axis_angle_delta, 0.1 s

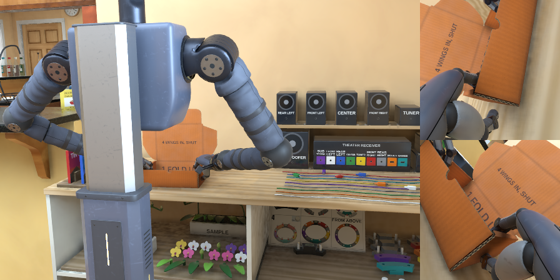R 555 -36 36, 50 30 -81, 52 65 56, 14, tips 16 40 121, 24 64 125, 9 75 127, -10 42 55, -22 42 50. L 508 212 35, 56 14 -82, -64 70 -32, 31, tips 17 -44 118, 24 -83 125, 10 -96 125, -10 -43 56, -22 -42 51. Base. Camera -1089 -504 479, 95 25 -17, 25 -97 -3

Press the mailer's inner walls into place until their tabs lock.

right position: 0.6 -1.0 -0.1; rotation: 0.15 0.21 -0.97 2.8; gripper: 0.7; thumb: 2.1 -0.2 -0.4; index: 0.0 1.4 0.0; middle: -0.6 -2.3 -1.3; ring: 0.0 -0.3 0.5; little: 0.1 -0.2 0.6
left position: 0.0 0.8 -0.4; rotation: 0.47 0.19 0.86 1.4; gripper: 3.7; thumb: -0.2 2.5 0.6; index: -0.1 0.5 0.0; middle: -0.3 1.4 0.0; ring: 0.0 0.1 0.4; little: 0.1 0.1 0.3
base: 0.0 0.0 0.0
